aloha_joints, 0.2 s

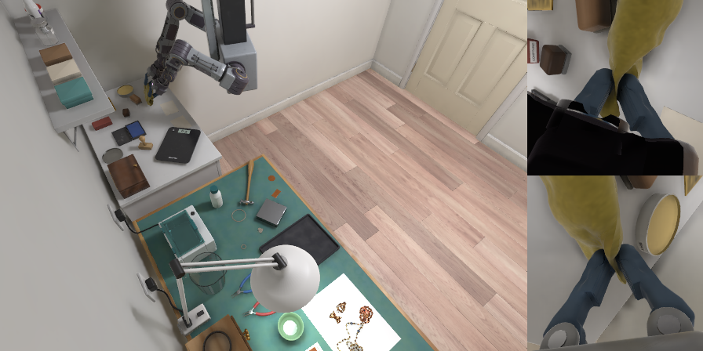R joints 138 -10 6 116 3 23 -85, 481 -162 118, 70 4 -72, 71 12 70, 2. L joints 124 -19 46 94 43 16 -63, 464 -51 120, 71 -13 -69, -71 -12 -70, 2. Torso joints 486. Base. Camera 214 1382 1182, -15 -57 -81, -97 26 -1
[2.170, -0.323, 0.808, 1.634, 0.751, 0.274, -1.103, 0.03, 2.408, -0.183, 0.100, 2.026, 0.057, 0.398, -1.484, 0.02, 0.486, 0.000, 0.000, 0.000]

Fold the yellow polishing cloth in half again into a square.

[2.102, -0.392, 0.864, 1.697, 0.934, 0.463, -0.980, 0.08, 2.356, -0.165, 0.128, 2.161, 0.122, 0.686, -1.452, 0.01, 0.486, 0.000, 0.000, 0.000]
